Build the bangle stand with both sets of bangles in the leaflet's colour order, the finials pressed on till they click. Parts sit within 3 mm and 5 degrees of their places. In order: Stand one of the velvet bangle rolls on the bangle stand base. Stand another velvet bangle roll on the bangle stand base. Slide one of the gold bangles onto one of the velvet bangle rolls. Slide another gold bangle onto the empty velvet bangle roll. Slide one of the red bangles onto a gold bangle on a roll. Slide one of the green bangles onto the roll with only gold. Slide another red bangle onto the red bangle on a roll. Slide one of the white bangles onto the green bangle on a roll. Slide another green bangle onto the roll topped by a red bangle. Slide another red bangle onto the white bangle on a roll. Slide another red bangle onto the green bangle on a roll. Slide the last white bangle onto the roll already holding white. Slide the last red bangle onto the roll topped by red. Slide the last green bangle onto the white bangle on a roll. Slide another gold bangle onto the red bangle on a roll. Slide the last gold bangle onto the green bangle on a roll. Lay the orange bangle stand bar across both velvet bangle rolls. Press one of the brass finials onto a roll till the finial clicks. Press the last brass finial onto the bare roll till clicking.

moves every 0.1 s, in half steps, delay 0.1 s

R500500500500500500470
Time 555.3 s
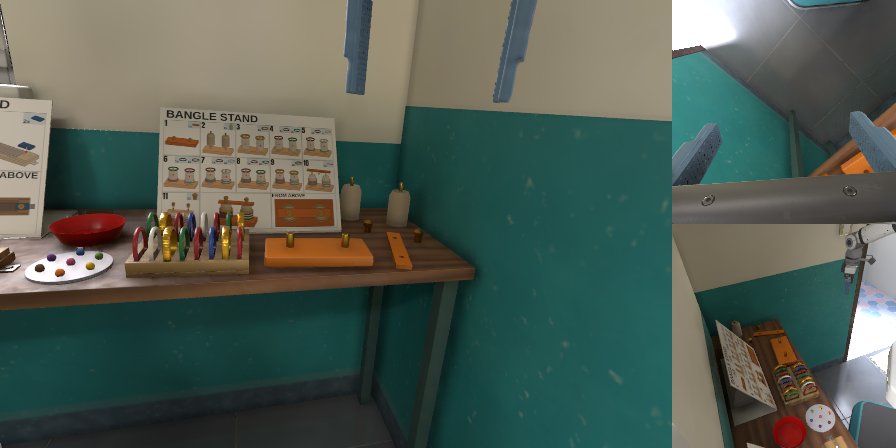C519 R517500327500600500412500548110e442401290

R491500494
R477500485
R469498481
R470498483
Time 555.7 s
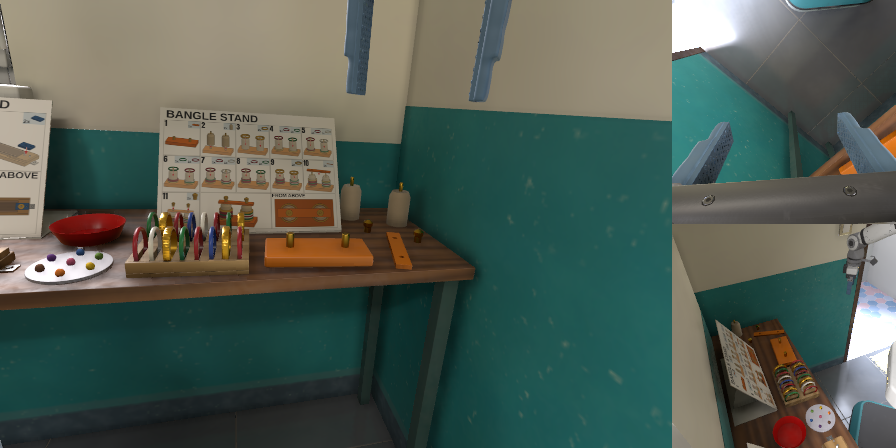C519 R514500325500600500412500548085e440401288

R480500490
hold
R499500498
hold
hold
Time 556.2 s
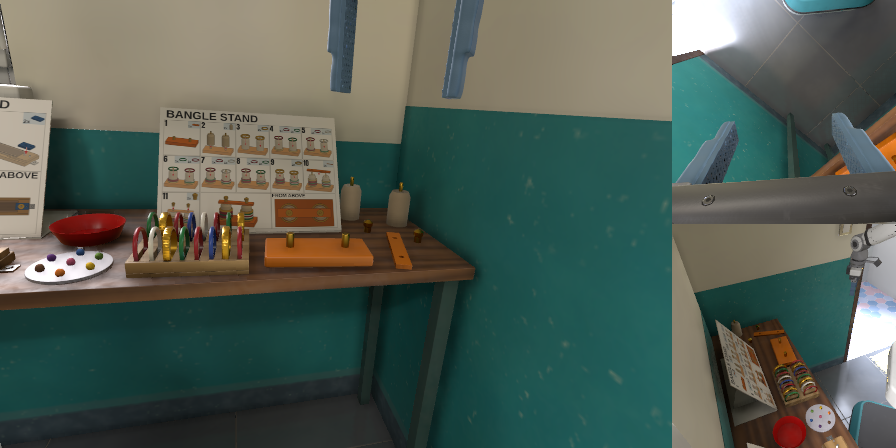C519 R511500323500600500412500548080e436400286

B500500495
B500500481
B500500461
B500500441
R500500497 B500500425
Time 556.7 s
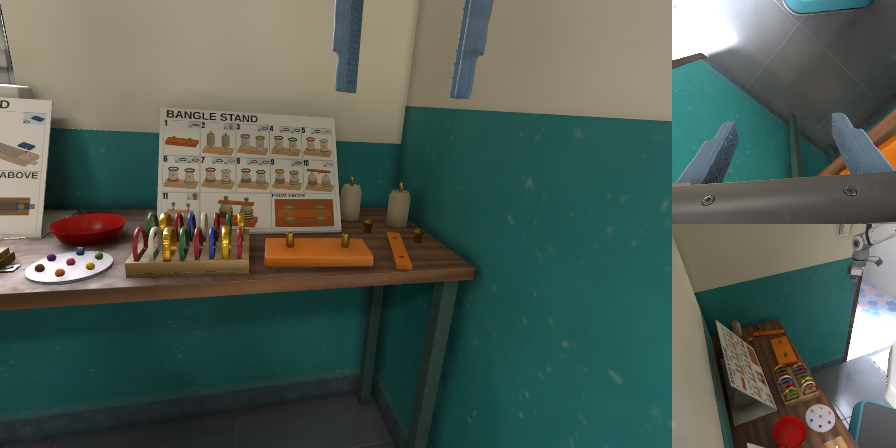C519 R512500320500600500414500551080e436400286

B500500416
B501499414
B501498423
B500499437
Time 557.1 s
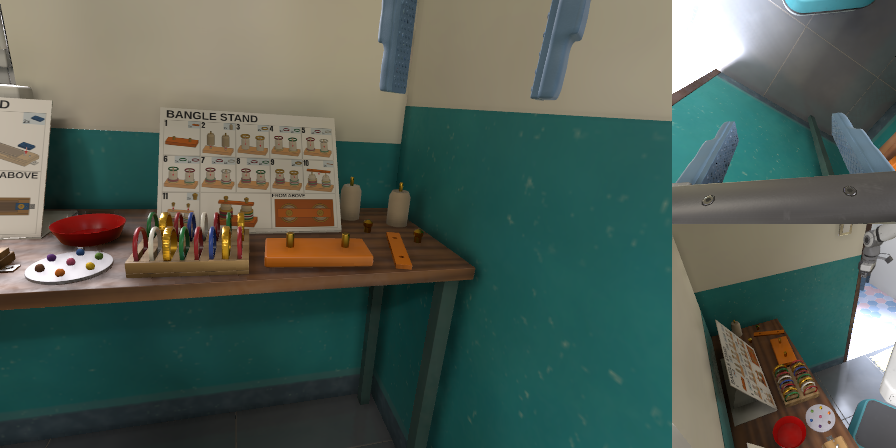C519 R519500304500600500423500563080e439400282

B500498458
B504497475
B510497485
R502502504 B518497490
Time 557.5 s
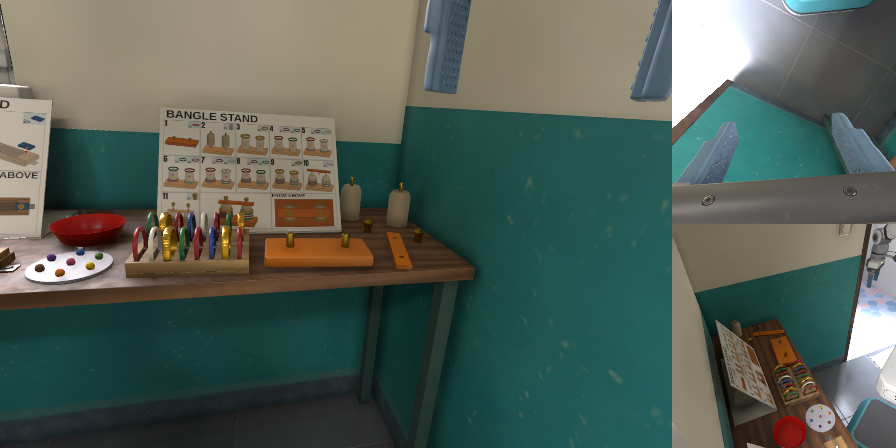C519 R523500293500600500429500571080e441400280

B526497494
B534498499
B539499502
R500500503 B544499502
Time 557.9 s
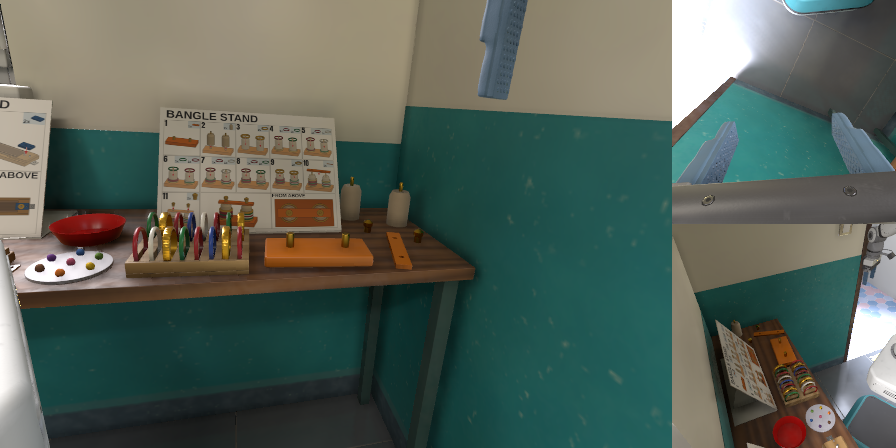C519 R532500297500600500432500573080e449400286

B548499500
R502500501 B550499500
B550500499
B549500499
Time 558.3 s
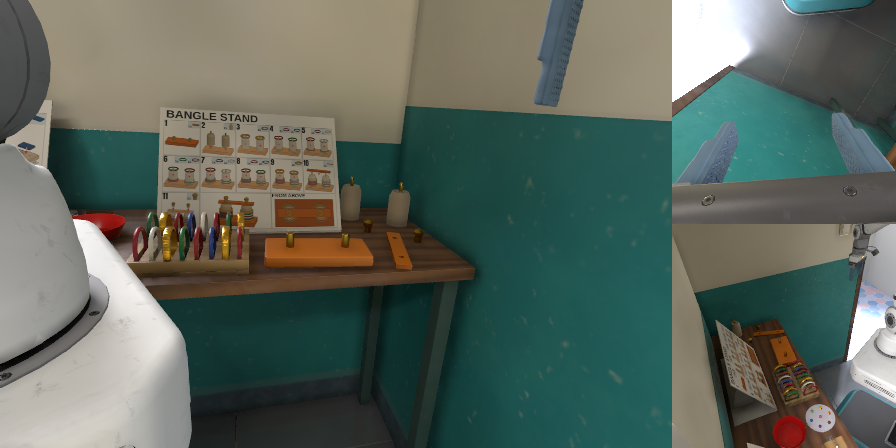C519 R547500310500600500433500574080e464400299

B547500498
B544499498
B539499498
B532499500
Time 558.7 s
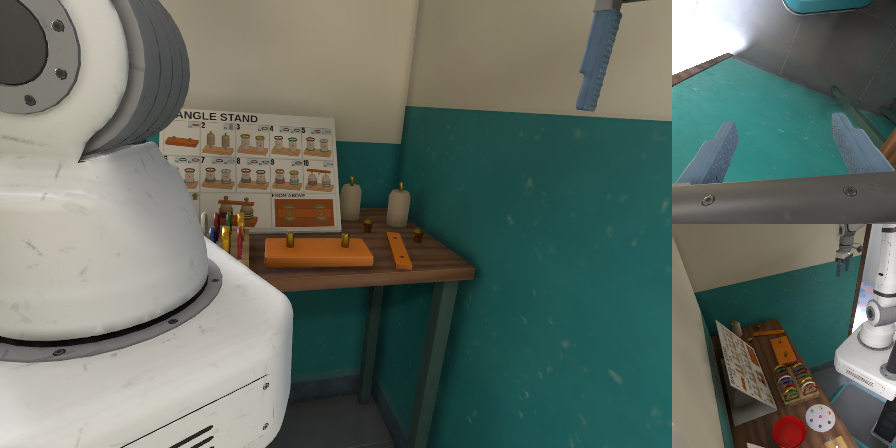C519 R562500322500600500434500575080e479400313

B524499502
B517499504
B509499505
hold
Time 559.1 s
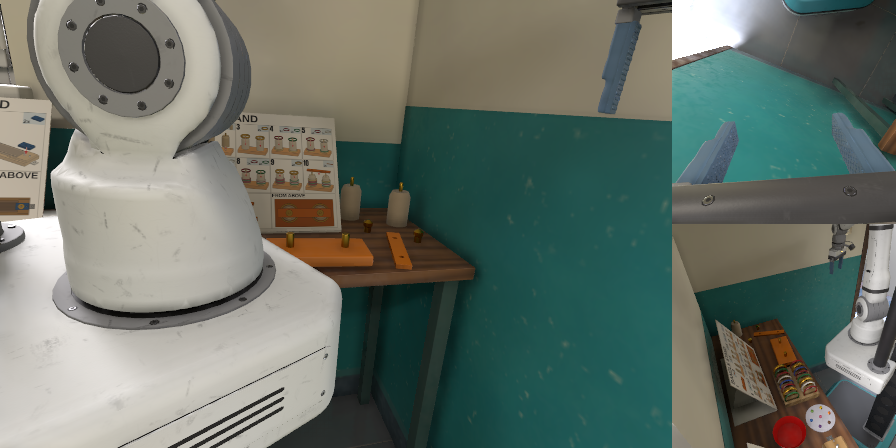C519 R571500328500600500435500576080e488400320

hold
hold
hold
hold
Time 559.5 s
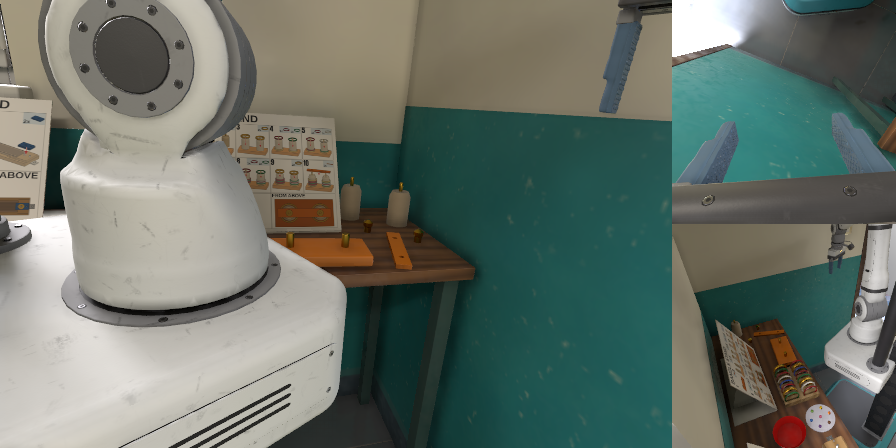C519 R571500329500600500434500575080e488400320

hold
R493506522502492501500 B500500500
R487512546502482501500
R480518571503474499500
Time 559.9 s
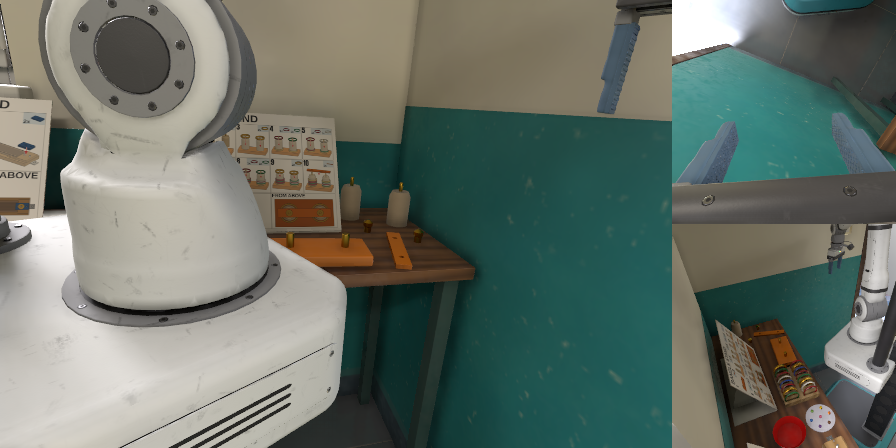C519 R571500330500600501433500574080e488400321

R476522585504468501500
R472526594506464502500
R471528598506464502500
R470526597507464500500
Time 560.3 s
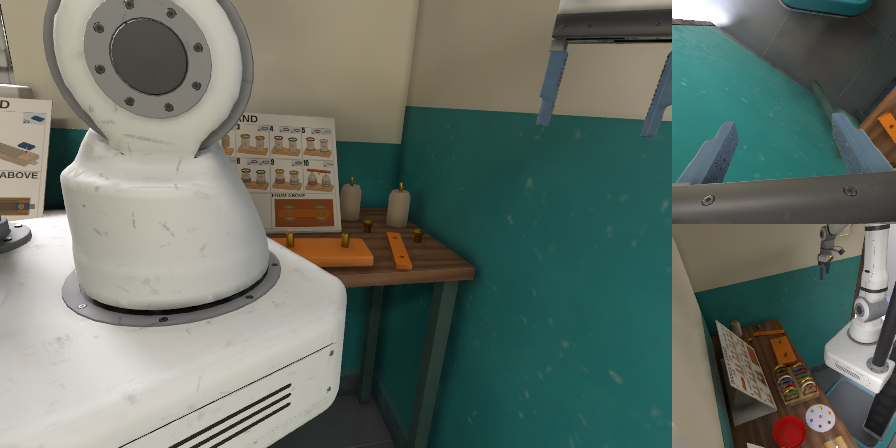C519 R566505348499600503418498557080e489400324

R470526597507462500500
R471526598506462502500
R471528598506462502500
R471526598506462502500
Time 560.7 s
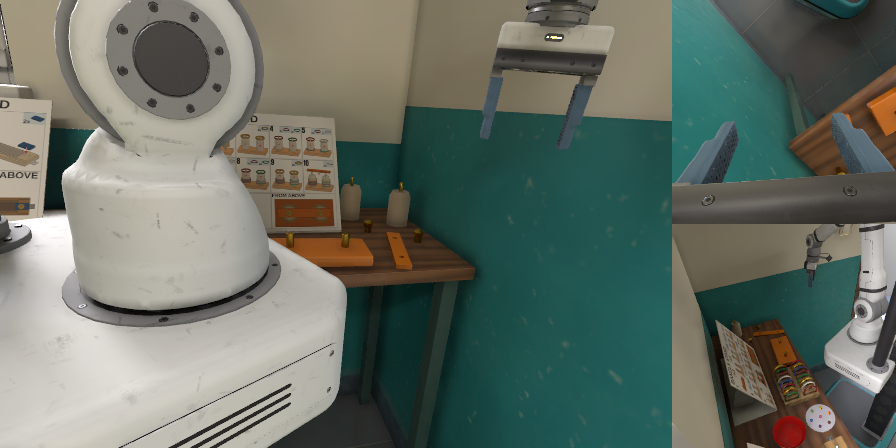C519 R559511369497600506405496532080e492401330

R470526597506464502500
R471526598508464503500
R471528598508462503500
R471526598507462500500
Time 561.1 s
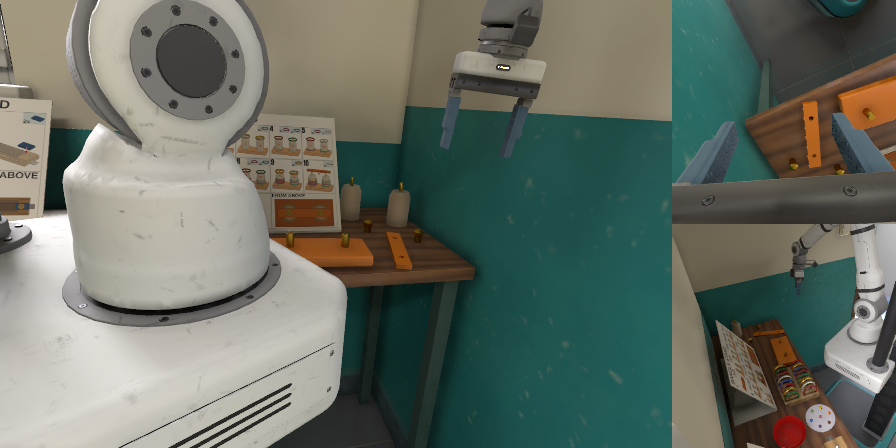C519 R553517390494599509400493505080e496404339

R470526600507464500500
R471526598506464502500
R471528598506462502500
R471528598506462502500
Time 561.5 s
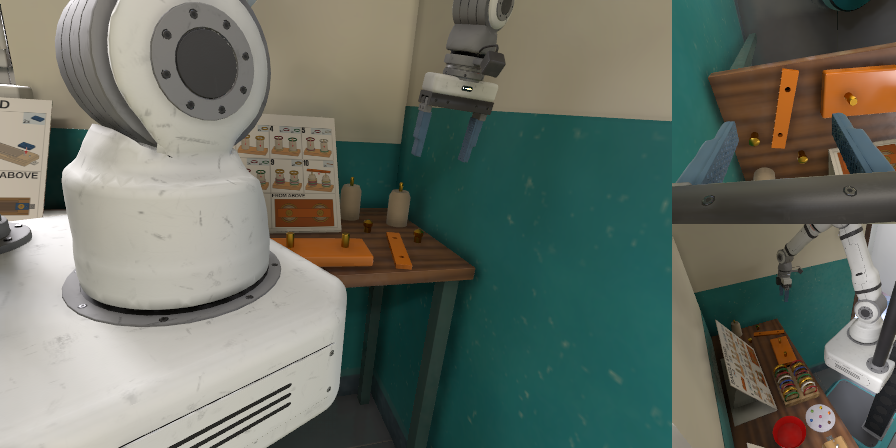C519 R546522411491599510403493477080e501408351

R470526597506462502500
R470526597508464503500
R471526598509464501500
R471526598507464500500
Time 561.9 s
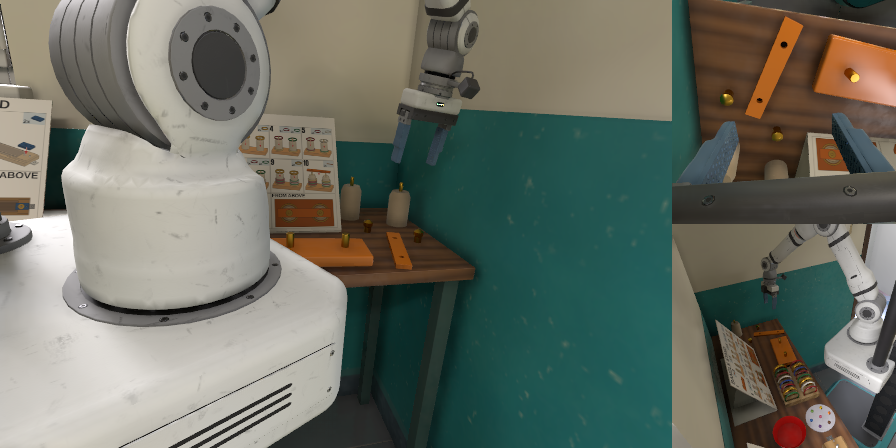C519 R540528432486598511413493450080e503416365

R471526598506462502500
R470528597506462502500
R471528596506464502500
R471526596506464502500
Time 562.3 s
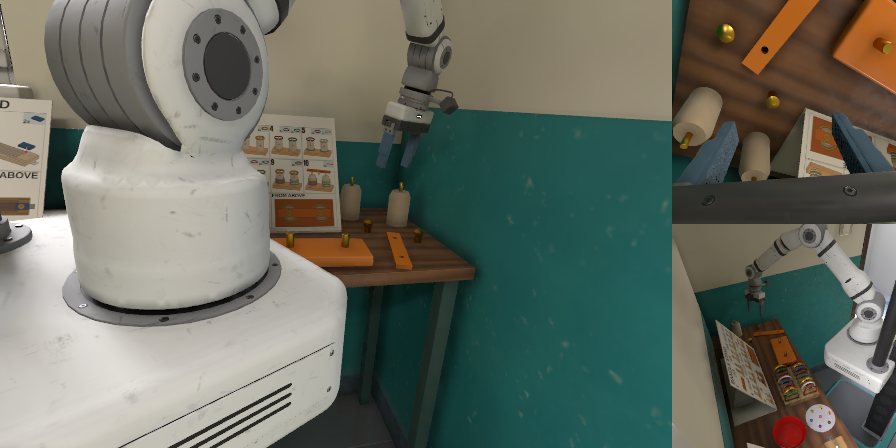C519 R533534453482598510431495428080e504426379

R472526597507464500500
R472526594507464500500
R473524585506468502500
R481518566506476502500
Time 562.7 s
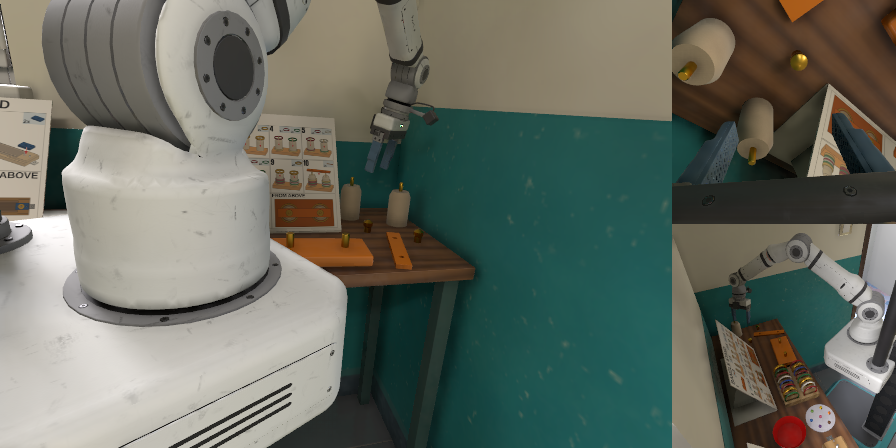C519 R527540473479597509453498412080e504440393

R488512544504482501500
R493504522
hold
hold
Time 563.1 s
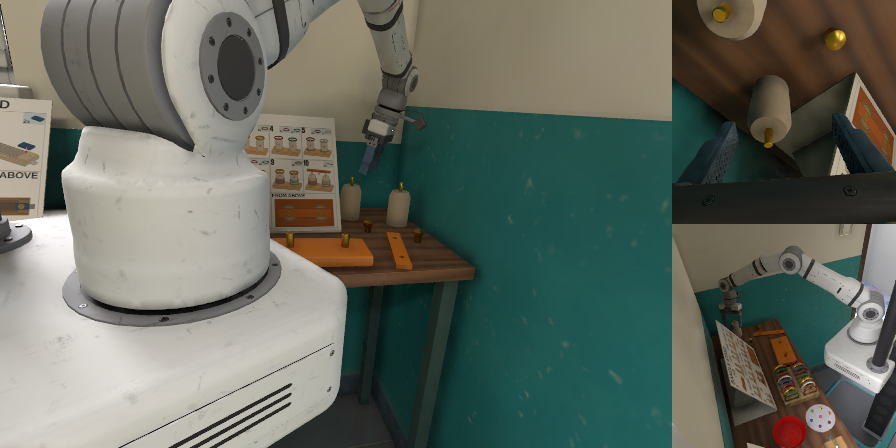C519 R523543484477597508466500406080e504450400

hold
hold
hold
R489512510
R476528522
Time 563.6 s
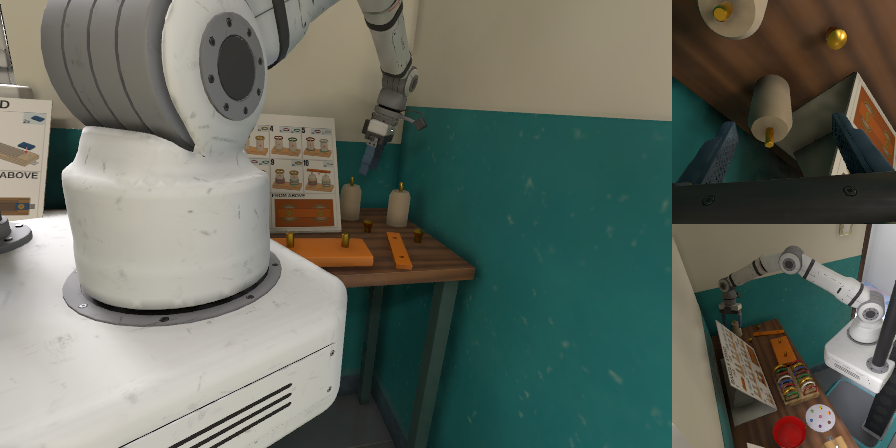C519 R523543484477597508465500406080e504450400

R463546535
R459556538
R467562529
R479562517
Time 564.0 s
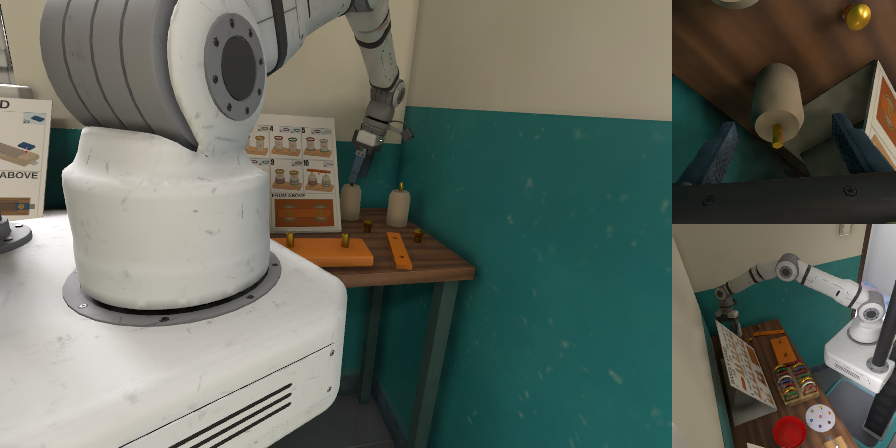C519 R517552490477597508465500406080e501458405

R490554508
R496540502
R500524500
R500512500
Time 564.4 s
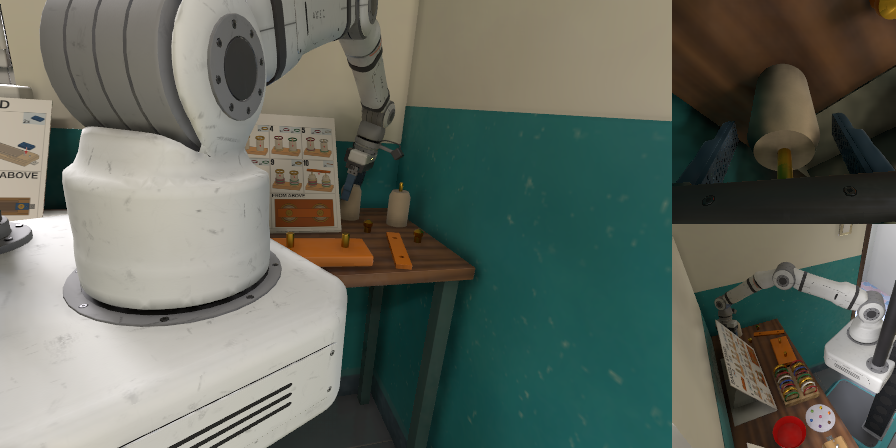C519 R514563493477597508465500406080e500466408

hold
hold
R500498500500500500466
hold
hold
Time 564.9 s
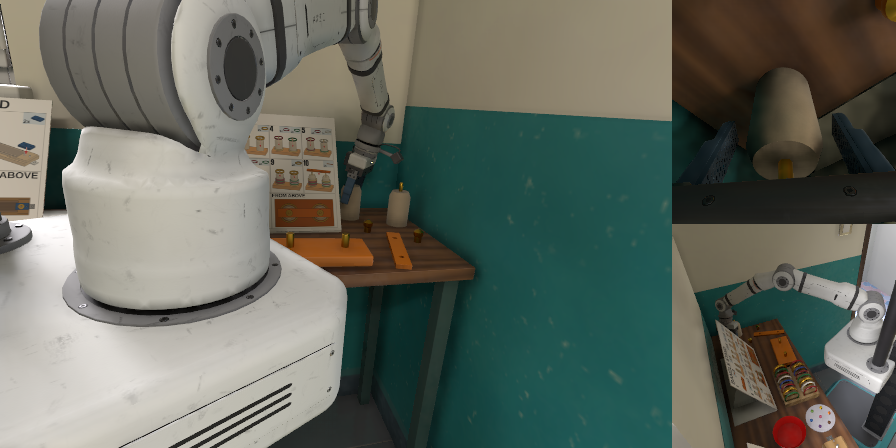C519 R514565493477597508465500406080e500467409

hold
hold
hold
hold
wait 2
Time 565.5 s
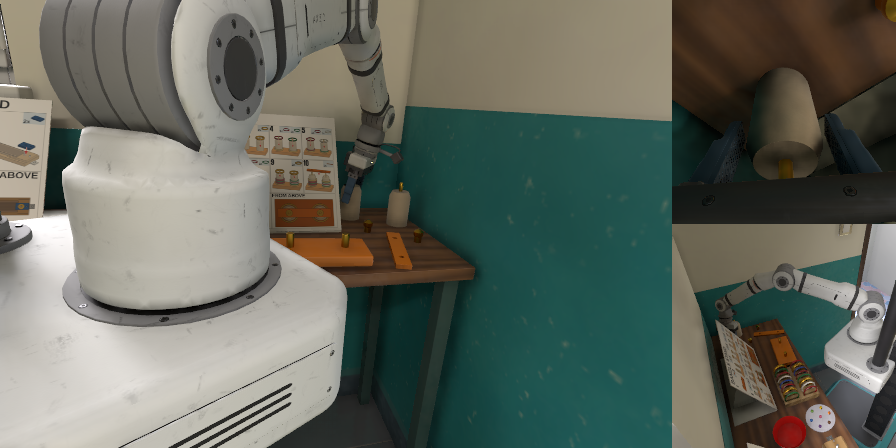C519 R514565493477597508465500406063e500467409

hold
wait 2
R501496498
R507478500
R514456500
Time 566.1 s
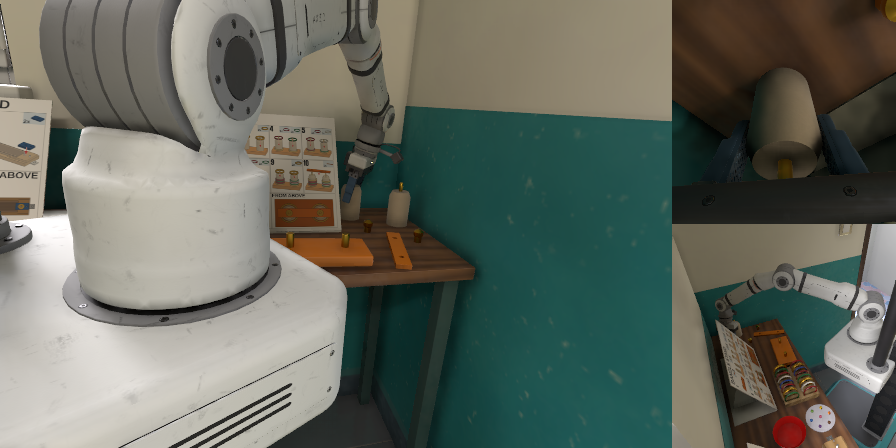C519 R514565493477597508465500406055e500467409

R519436486500506500500
R519428467500514500500
R510436437500524500500
R498452415500532500500
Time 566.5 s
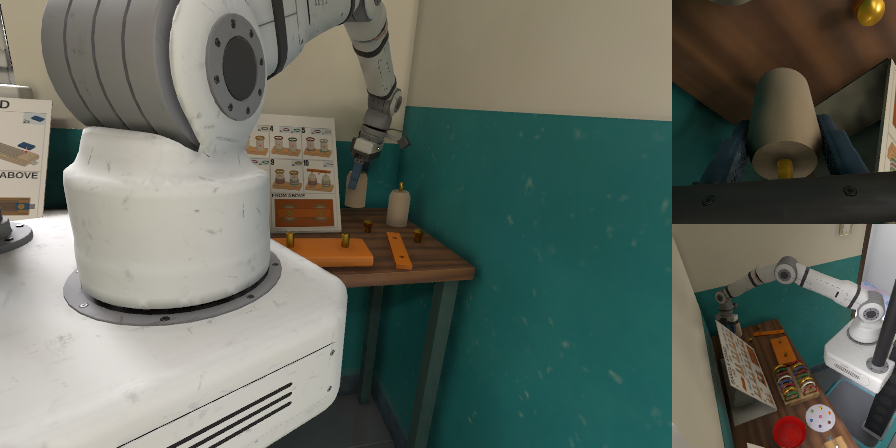C519 R517553490478597510461500408055e501457404

R493460405500536500500
R493464402498536499500
R489468404497536501500
R483472405499536502500
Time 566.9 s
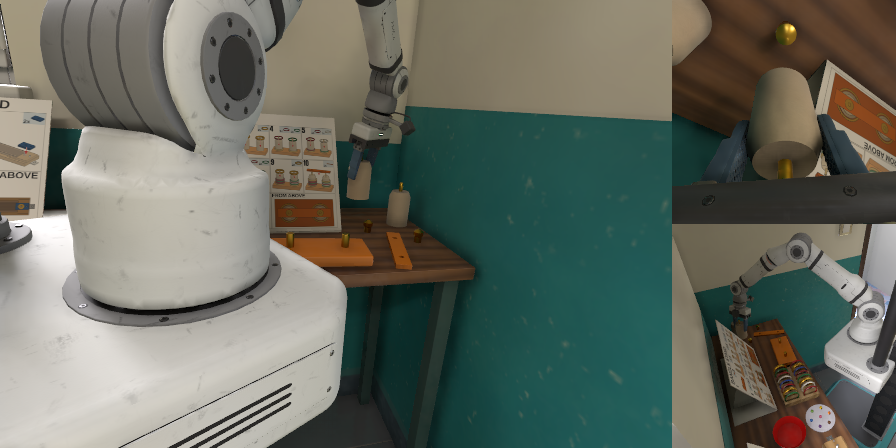C519 R517544470481597516439501421055e499434390

R476478405499536502500
R469484405498536499500
R463490407498534499500
R458494408500534500500
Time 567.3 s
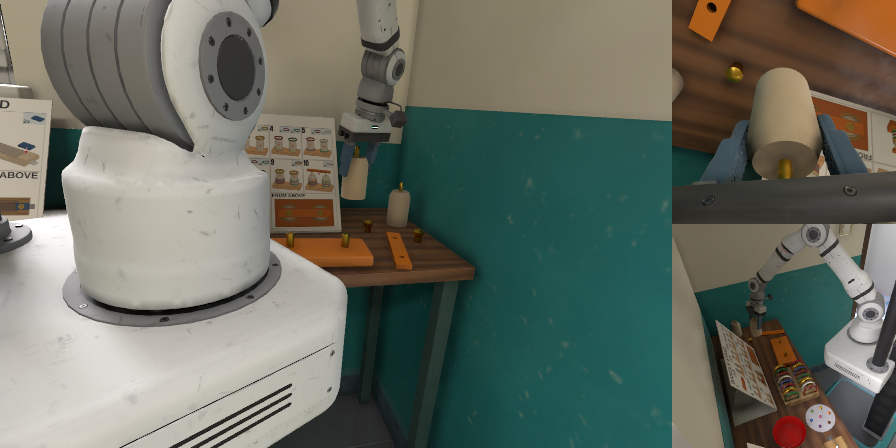C519 R512539450486597520419500441055e494419375

R455498408499536502500
R455498408497536501500
R456498414497534501500
R462498420500530500500
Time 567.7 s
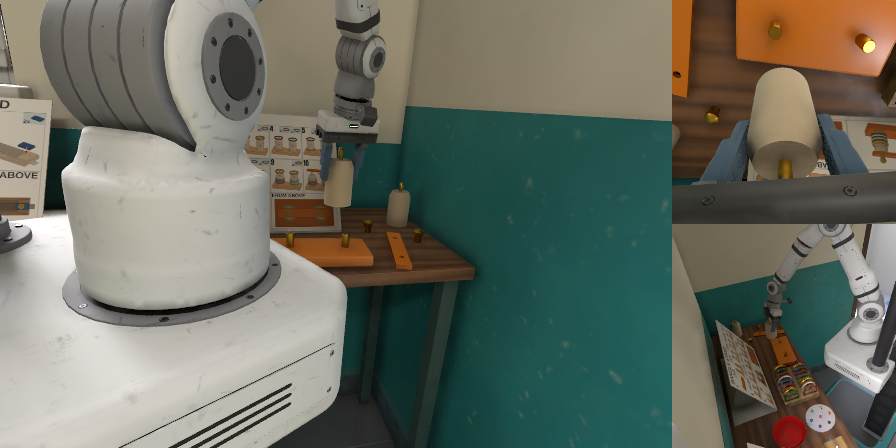C519 R503539430492597523407500464055e486409362

R470500437500522500500
R478500457500516500500
R489500481
R496500495499502502500
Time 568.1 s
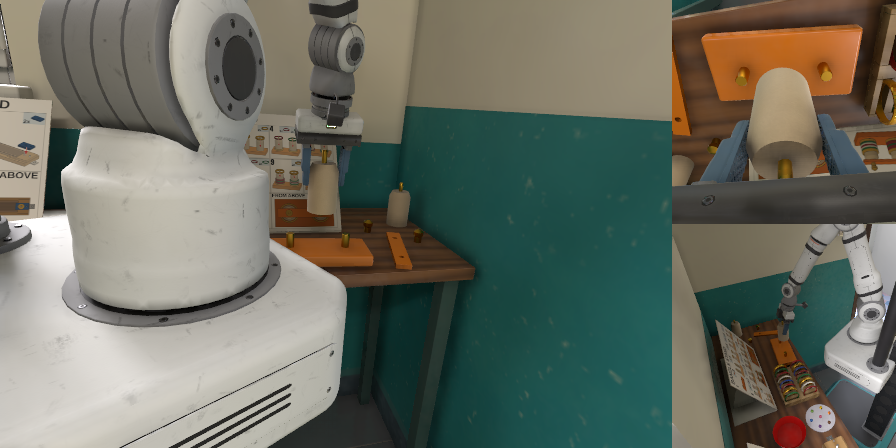C519 R496539416496597524402500482055e481405353

R500500500
hold
R497498501
R480506501
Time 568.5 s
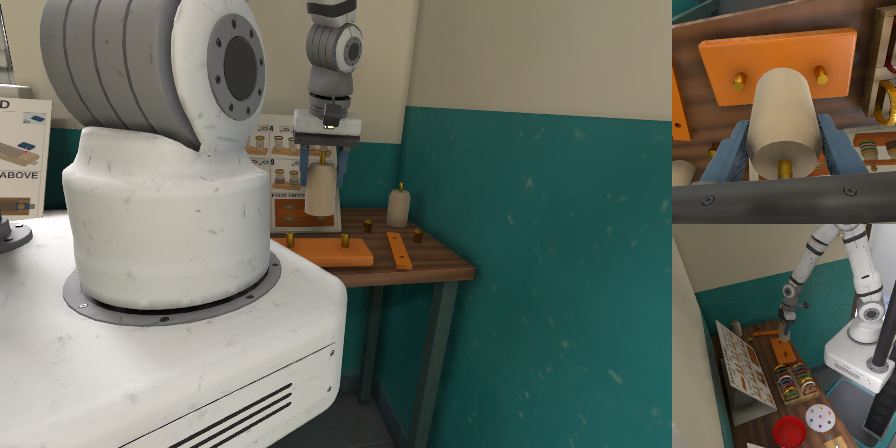C519 R495539416495597524401500483055e481404353

R461514505
R442522508
R435528508
R455532504500500500500
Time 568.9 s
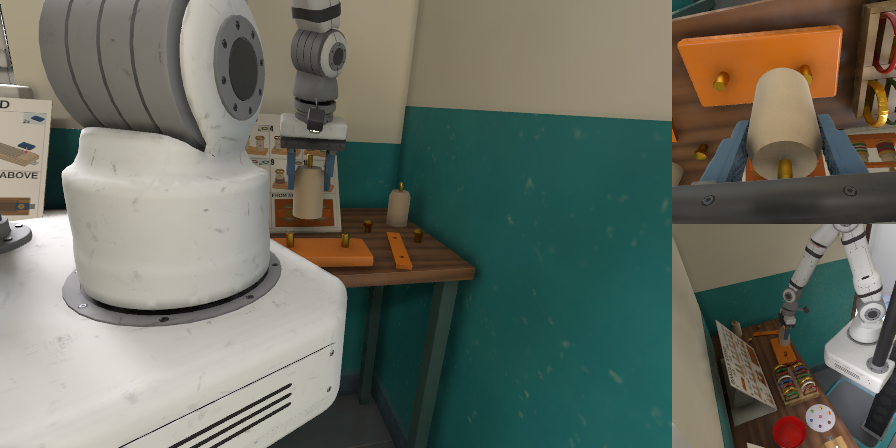C519 R488542417496597524401500483055e479405356

R480532501
R494530501
R499526502
R500520500
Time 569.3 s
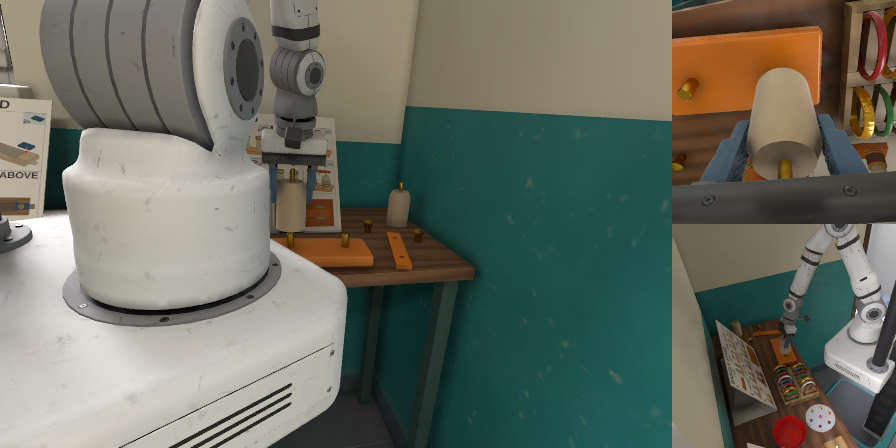C519 R481549417496597524401500483055e477408363

R501516498
R501518498
R500522500
R500526500
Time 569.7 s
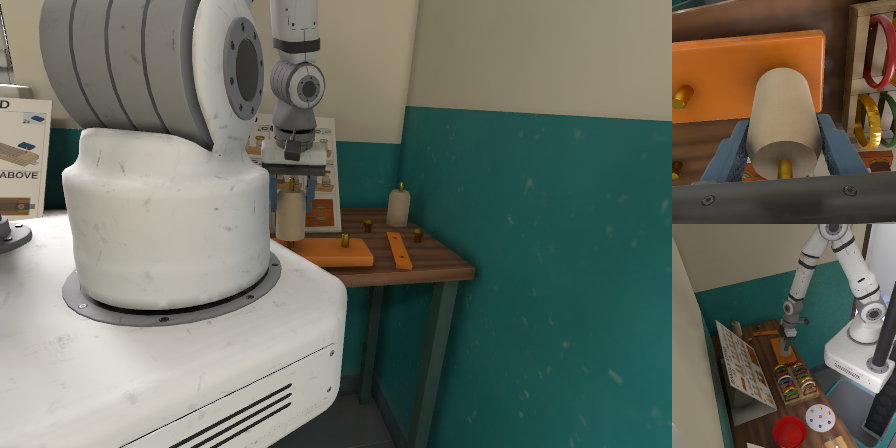C519 R481553417496597524401500483055e478411367

R501526498
R501516498
hold
hold
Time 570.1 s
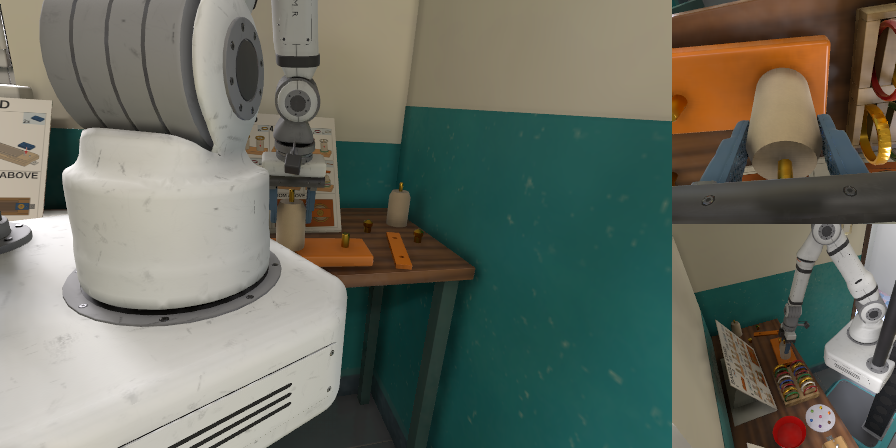C519 R482558418496597524401500483055e479414372

hold
hold
hold
R498502499501500498525
hold
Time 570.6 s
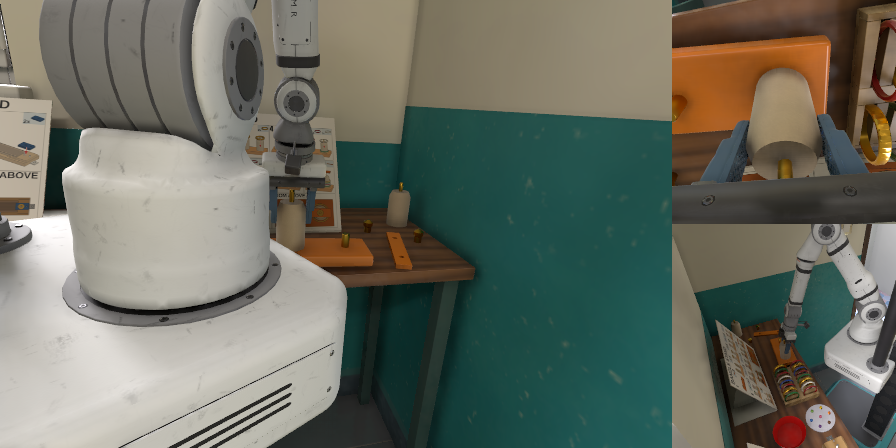C519 R482558418496597524401500483055e479414372

R501502498500500500500
R501500498
hold
hold
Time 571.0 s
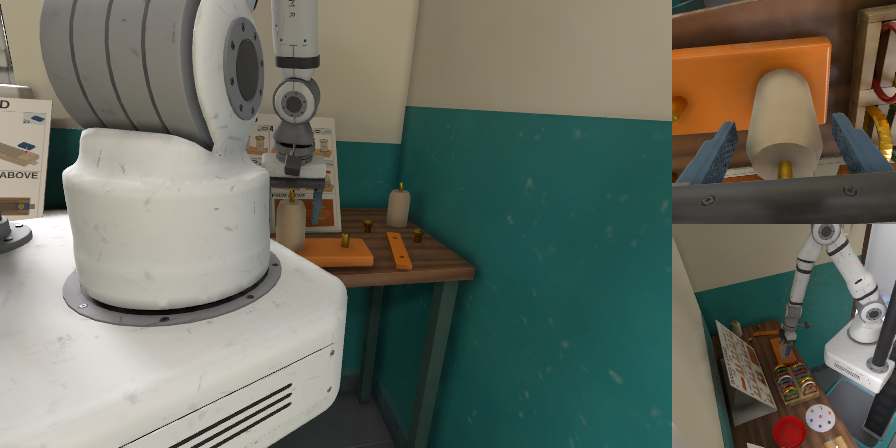C519 R482559417496597524401500483080e479414372

R499492502
R499478502
R498466499
R500458500
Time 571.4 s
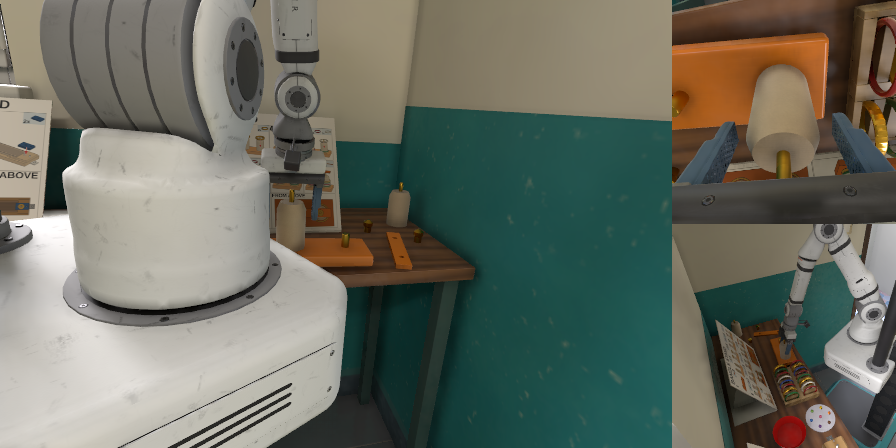C519 R481556418496597524401500483080e478413370

R505448503499502502500
R507442504499504502500
R516442508497508501500
R539448521497520501500
